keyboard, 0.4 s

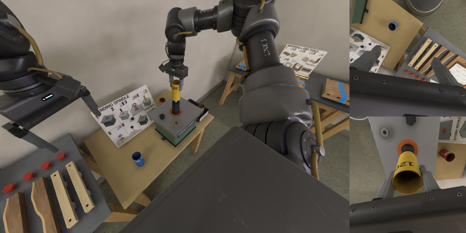R 8 379 560, 0 100 0, -80 0 60, 51. L -250 240 174, 0 100 0, -43 0 -91, 110. Base. Camera 783, 0 75 66, 100 0 0

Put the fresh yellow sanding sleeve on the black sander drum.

R> a8 f15 w4 k3 l4 x2
